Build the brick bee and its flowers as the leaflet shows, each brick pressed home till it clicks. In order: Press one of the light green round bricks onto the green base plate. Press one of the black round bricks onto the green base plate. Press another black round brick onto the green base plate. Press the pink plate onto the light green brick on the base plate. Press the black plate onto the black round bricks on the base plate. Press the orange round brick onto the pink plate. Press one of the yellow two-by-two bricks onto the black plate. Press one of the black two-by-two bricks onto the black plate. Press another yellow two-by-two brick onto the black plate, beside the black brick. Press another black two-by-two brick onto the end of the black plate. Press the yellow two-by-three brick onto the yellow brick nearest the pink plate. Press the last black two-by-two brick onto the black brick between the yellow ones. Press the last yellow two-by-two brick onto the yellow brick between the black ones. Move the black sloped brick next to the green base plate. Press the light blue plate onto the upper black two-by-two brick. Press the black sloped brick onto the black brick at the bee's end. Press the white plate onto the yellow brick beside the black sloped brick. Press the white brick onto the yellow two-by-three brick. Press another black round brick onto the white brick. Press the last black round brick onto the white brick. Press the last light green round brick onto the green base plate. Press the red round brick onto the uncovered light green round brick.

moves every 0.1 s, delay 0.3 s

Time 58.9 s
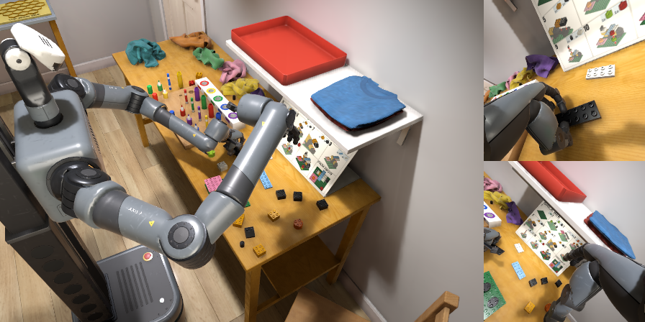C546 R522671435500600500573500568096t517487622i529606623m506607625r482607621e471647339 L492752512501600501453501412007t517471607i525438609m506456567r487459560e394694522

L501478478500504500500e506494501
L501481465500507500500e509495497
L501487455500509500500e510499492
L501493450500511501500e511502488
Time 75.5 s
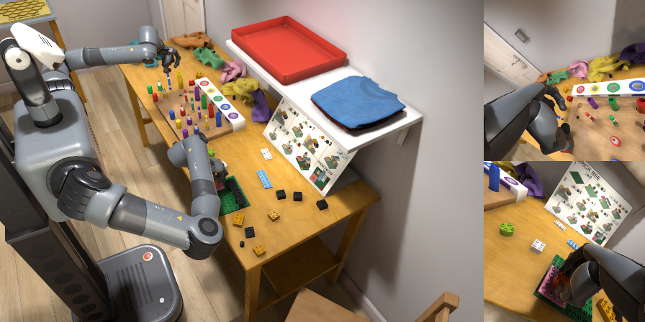C546 R472741462501600501592499539023t517528623i525567624m506567624r487542557e473683364 L422696581500600500468500405013t517474607i526433609m506456575r487460567e325664537

R500512500
Rt504528490i499487496m500487495r500501499
R500505500
R500500500
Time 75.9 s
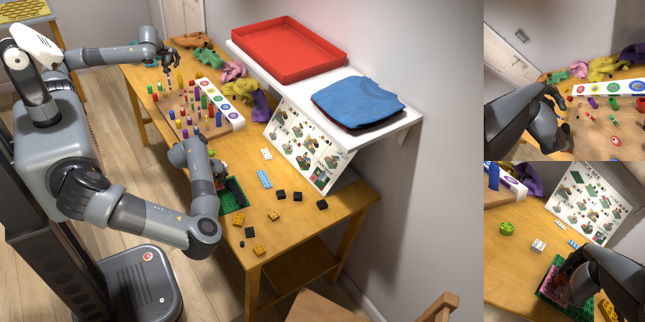C546 R472742462502600502592498539023t516527623i525566624m506567624r487542557e472684365 L422696580500600500468500405013t517474607i526433609m506456575r487460567e325664537

R500500500
R500500500
hold
hold
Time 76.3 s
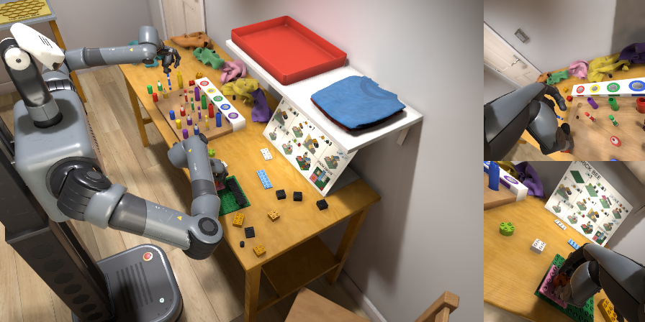C546 R472742462501600501592499539023t516527623i525567624m506567624r486543556e473684365 L422697581500600500468500405013t517474607i526433609m506456575r487460567e325664537

Rt502521493i499490497m500490496
Rt501507498i500497499m500496499
Rt500499500i500501500m500501500 L501500500
Rt500499500i500501500m500501500
Rt500499500i500502500m500502500 L500500500
Rt500498500i500502500m500502500
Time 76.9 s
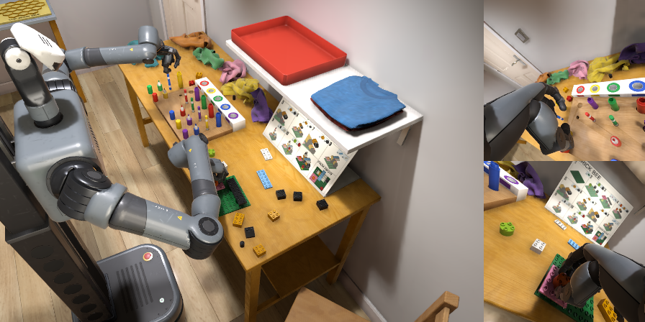C546 R472742462501600501592499539024t516527623i525567624m506568624r486543556e473683365 L422696581500600500468500405013t517474607i526433609m506456575r487460567e325664537

Rt500493500i501506500m500506500r500499502
Rt500490500i501508500m500508500r500499505
Rt501493500i501506500m500506500r500499506
Rm500502500r500499505
Rr500499505 L499500500
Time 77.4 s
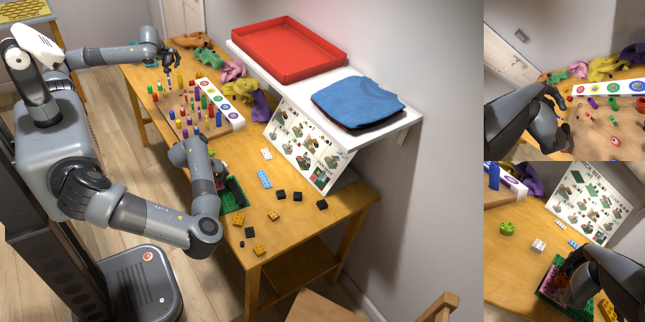C546 R472742462501600501592499539035t516521623i526572624m506573624r486542557e473683365 L422697581500600500468500405013t517474607i526433609m506456575r487460567e325664537

Rr500499504
Rr500499503
hold
R500498500r500500501
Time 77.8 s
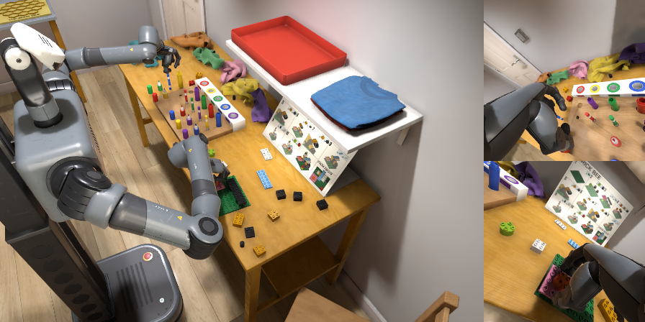C546 R472742462501600501592499539044t517516623i526577624m506577624r487541564e473683365 L422697581500600500468500405013t517474607i526433609m506456575r487460567e325664537

R500495500
R500490500
R500485500
R502482498e502495498
R513485492500499500500e501493488
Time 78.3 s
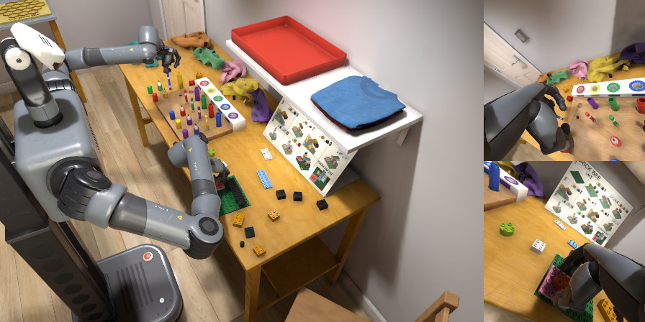C546 R472741462501600501592499539044t517516623i526577624m506577624r487540566e473683365 L422697581500600500468500405013t517474607i526433609m506456575r487460567e325664537

R526492484500498500500
R536498478500497500500
R542500475500496500500
R544502474500496500500
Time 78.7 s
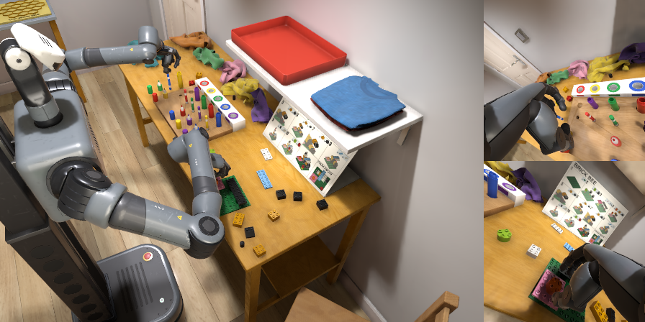C546 R476734460501600501592498540044t517516623i526577624m506577624r487540567e474679360 L422697581500600500468500405013t517474607i526433609m506456575r487460567e325664537

R544504474500495500500 L500500500
R544505474500495500500
R544506473500495500500
R544507473500495500500
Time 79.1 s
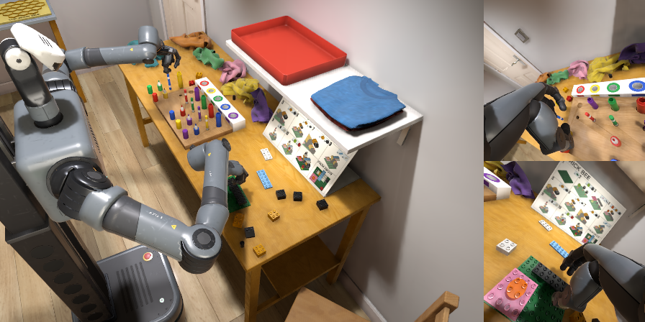C546 R492734450501600501590499545044t517516623i526577624m506577624r487540567e473673349 L422697581500600500468500405013t517474607i526433609m506456575r487460567e325664537

R543509475500495500500
R540511476500496500500
R534512479500497500500
R525512485500498500500
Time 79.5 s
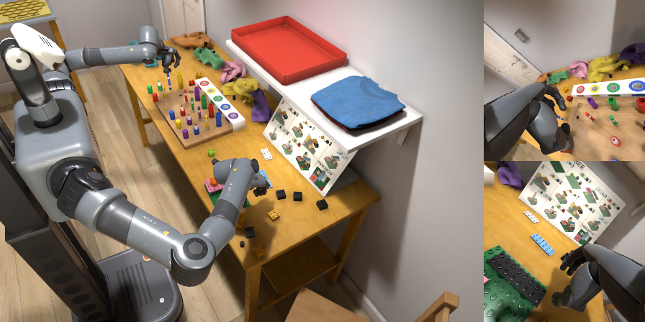C546 R513737437501600500585499553044t517516623i526577624m506577624r487540567e470668339 L422697581500600500468500405013t517474607i526433609m506456575r487460567e325664537

R515512491
R506508496500499499500
R501503499
hold
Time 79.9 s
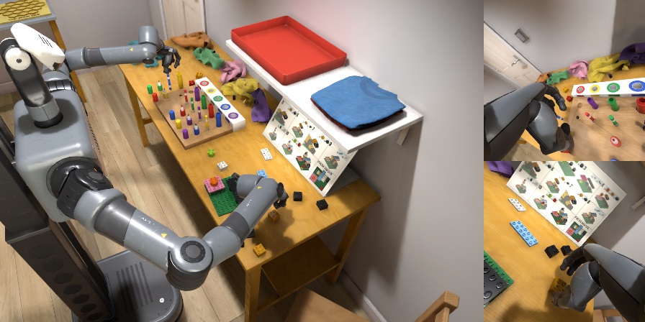C546 R526741430500600500583500556044t517516623i526577624m506577624r487540567e469668339 L422697581500600500468500405013t517474607i526433609m506456575r487460567e325664537

hold
hold
R500507500
R500513500
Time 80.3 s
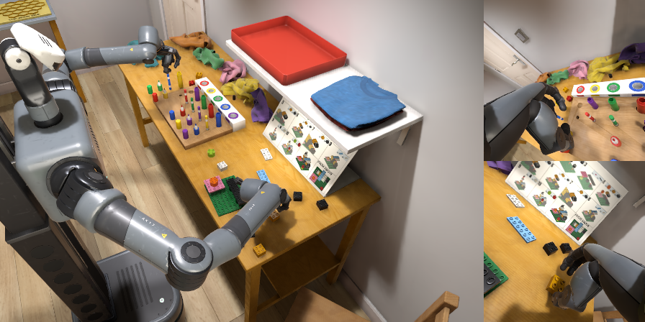C546 R527744429501600500582499557044t517516623i526577624m506577624r487540567e469669339 L422697581500600500468500405013t517474607i526433609m506456575r487460567e325664537

R500515499
R500512499
R500508500500501500500
hold
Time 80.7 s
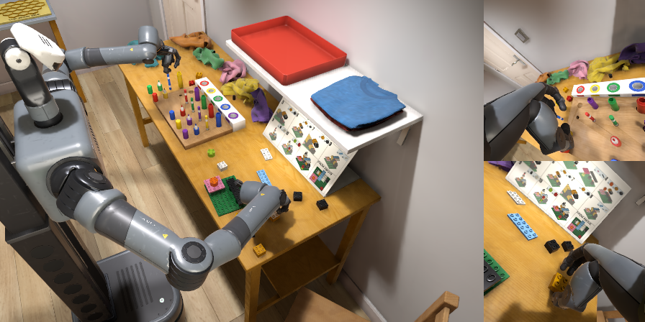C546 R527747429501600499582500557044t517516623i526577624m506577624r487540567e469670339 L422697581500600500468500405013t517474607i526433609m506456575r487460567e325664537

hold
R500500500
hold
hold
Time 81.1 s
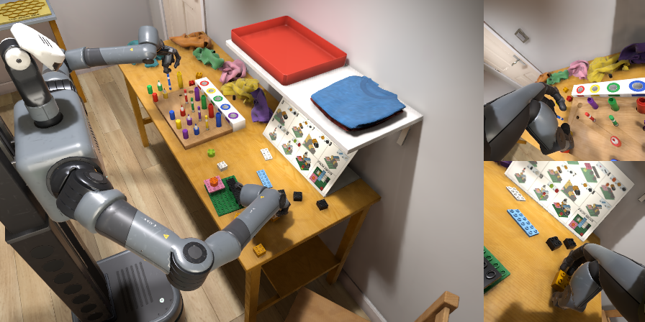C546 R527750429501600500583500556044t517516623i526577624m506577624r487540567e469672340 L422697581500600500468500405013t517474607i526433609m506456575r487460567e325664537

hold
R500500500500499500500t500503500i500498500m500498500
Rt500508500i499492500m500492500
R500500499500499500500t500505501i499495501m500495501
Rt500507500i500497500m500498500r500500499
Rt499500500i500499500m500499500r500499500
R500499500t500504500i499494500m500495500r500500501
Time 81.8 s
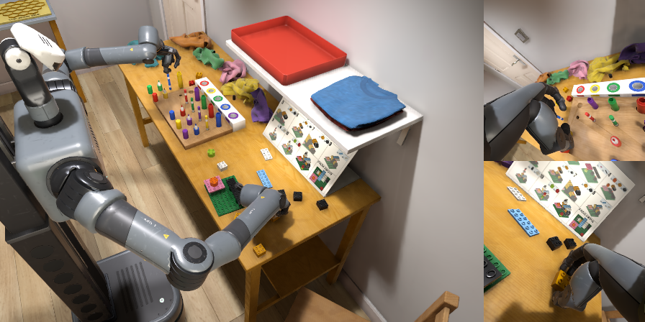C546 R527750429501600499582500557035t517520623i526572624m506572624r487540567e469672340 L422697581500600500468500405013t517474607i526433609m506456575r487460567e325664537

Rt500504500i500495500r500500501
R500498501t500501500m500495500
R497492503t501511497i500496498m500496498r500500498
R492485508500501500500t502522493i499491497m500492496r500500497
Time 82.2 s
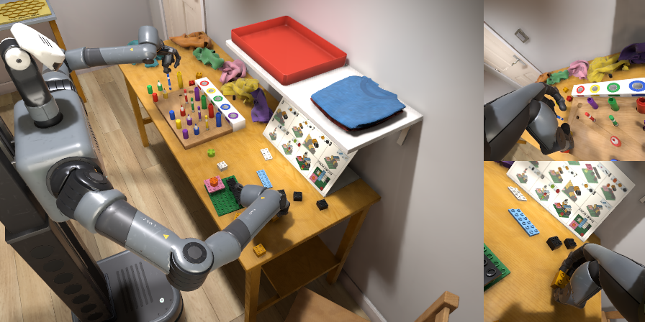C546 R527750429501600499582500557029t517523624i526569625m506569625r487540567e469672340 L422697581500600500468500405013t517474607i526433609m506456575r487460567e325664537

R483482515500502500500t503527492i499489497m500490496
R474483523500503500500t503526492i499487497m500489496r500500497e502502505
R469484528500504500500t503527491i499486496m500487495r500500497
R466485531500505501500t503525492m500488495r500500497
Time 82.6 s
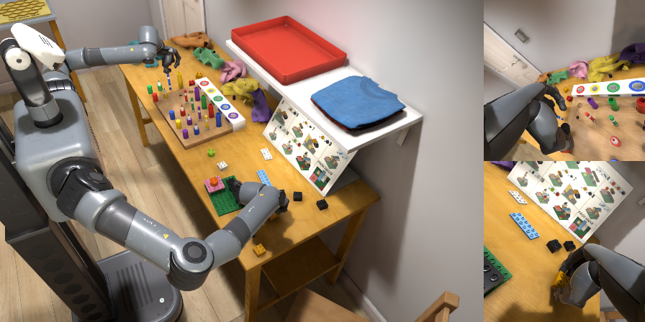C546 R525746431501600500583499557026t517525623i525568624m506568624r487540565e470670340 L422697581500600500468500405013t517474607i526433609m506456575r487460567e325664537

R466486532500506501500t502524492i499487496r500500497
R465488532499506500500t502522493i499488497m500489496r500500497
R464491532499506500500t502521493i499489497m500490496
R465493532500505501500t503521494i499490497m500491497r500501498
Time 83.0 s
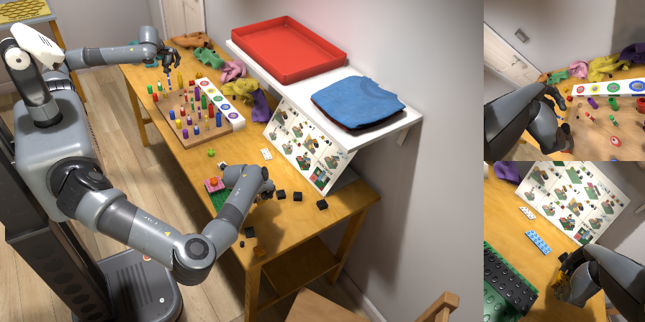C546 R511739443500600500586499551026t517526623i525568624m506568624r487540561e472672346 L422697581500600500468500405013t517474607i526433609m506456575r487460567e325664537

R468497530500504501500t503520494r500501498
R472502525500504500500
R481507518500503500500r500501499
R489509511
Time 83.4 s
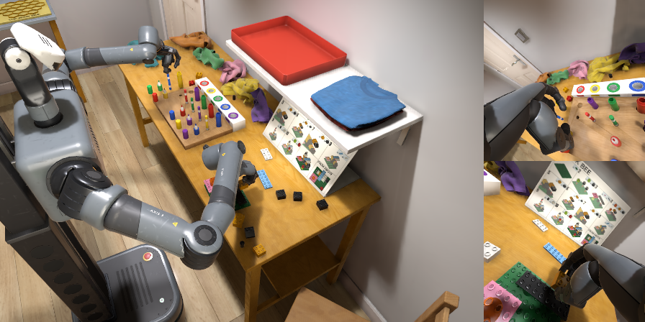C546 R498735456500600500590500544026t516526623i525568624m506568624r487541559e474675355 L422697581500600500468500405013t517474607i526433609m506456575r487460567e325664537

R495507504t502521494r500501499
Ri499489497m500490496 L501500499
R499501499500500500500
R500500500 L499499500
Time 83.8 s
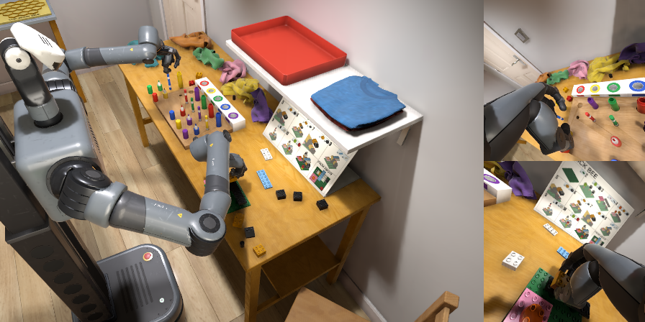C546 R489738465500600500592500540026t517526623i525568624m506568624r487542557e475679365 L422697581500600500468500405013t517474607i526433609m506456575r487460567e325664537

hold
hold
hold
R500503501
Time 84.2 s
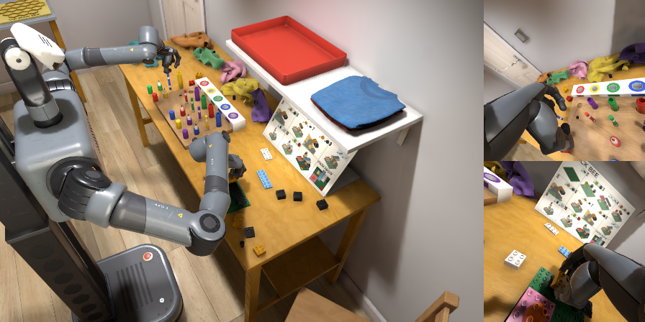C546 R489739464500600500592500540026t516526623i525568624m506568624r486542556e475679365 L422696581500600500468500405013t517474607i526433609m506456575r487460567e325664537

R501505501500500499500
R501507501
R501506500
R500504500
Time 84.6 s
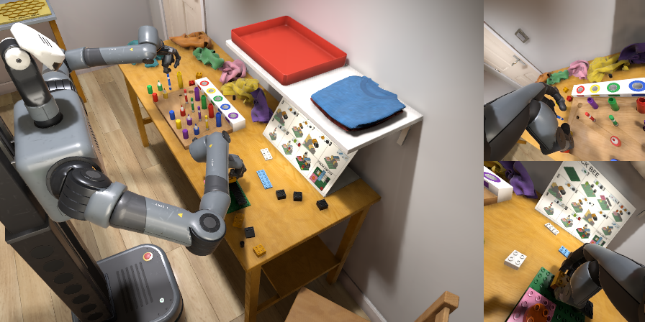C546 R489739465500600500592500540026t516526623i525568624m506568624r486542556e475679365 L422696581500600500468500405013t517474607i526433609m506456575r487460567e325664537

hold
L500500500
R500501500
hold
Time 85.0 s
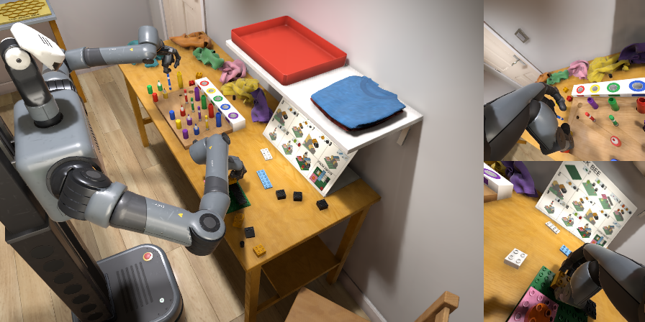C546 R489741465501600500592499540026t516526623i525568624m506568624r486542556e474680366 L422696581500600500468500405013t517474607i526433609m506456575r487460567e325664537

hold
R500501500
R500503500
R500509500
R500513500
R500512500t503523493
Rt504524493m500490497
R500505499t503526492i499488497m500489497e498505500
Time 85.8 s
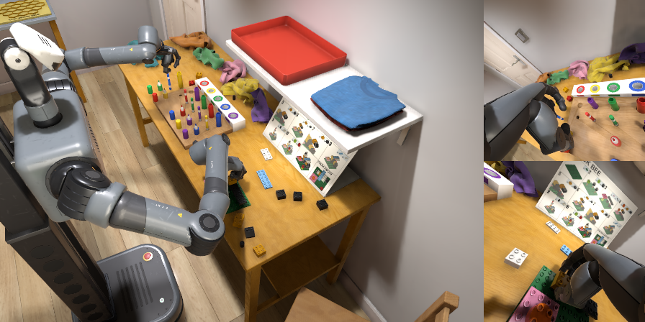C546 R489743465501600500592499540026t516525623i525568624m506568623r486542556e474681366 L422696581500600500468500405013t517474607i526433609m506456575r487460567e325664537

R500501499t504527491
R500501500i499487496m500488496
R500501500t503526492
hold
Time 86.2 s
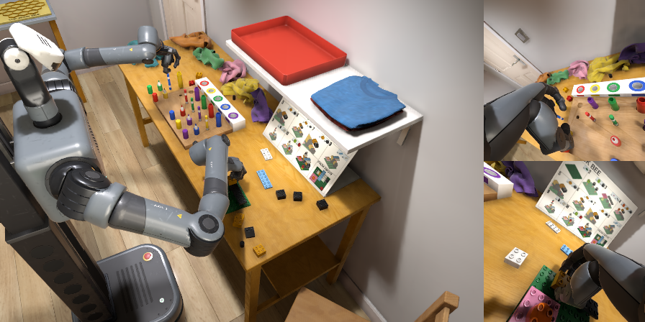C546 R489743465501600500592499540026t516526623i525568624m506568624r486542556e474681366 L422697581500600500468500405013t517474607i526433609m506456575r487460567e325664537

Rt503524492i499488497m500489496
Rt502518495i499491498m500492497
R500500499t501506499i500497500m500497500 L501500500
Rt500499500i500501500m500501500
Rt500499500m500501500
Rt500499500i500502500m500502500
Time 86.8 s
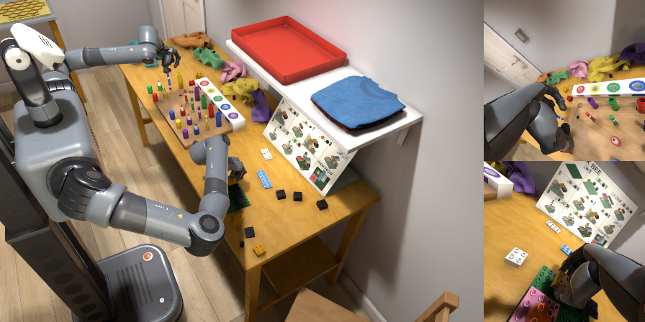C546 R489743465501600500592499540026t516525623i525568624m506568624r486542556e474681366 L422696581500600500468500405013t517474607i526433609m506456575r487460567e325664537

Rt500498500i500502500m500502500
R501499500t500494500i501506500m500506500r500499502
R501495500t500492500i501507500m500507500r500499505
R500489500t501495500i500505500m500505500r500499505
R499484500r500499506
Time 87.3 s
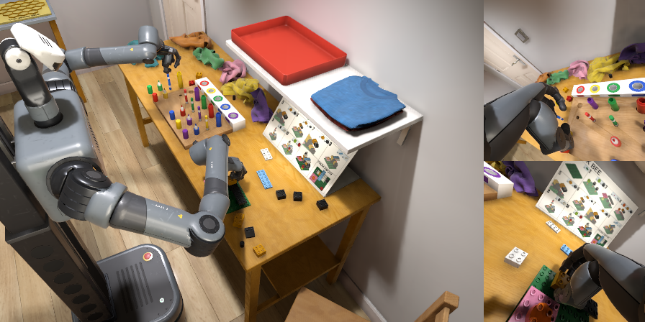C546 R489743465501600500592499540031t516523623i526571624m506571624r486542556e474681365 L422696581500600500468500405013t517474607i526433609m506456575r487460567e325664537

R502482500r500499505 L499500500
R515486497r500499504
R530491494r500500503
R542496491
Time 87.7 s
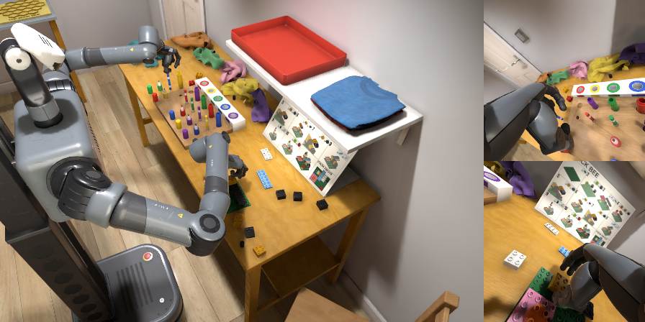C546 R489737465501600500592499540044t517517623i526577624m506577624r487541563e475679365 L422696581500600500468500405013t517474607i526433609m506456575r487460567e325664537

R549500489500501500500
R551502488500504500500e500498497
R551502489500508500500e500501503
R550504489500513500500
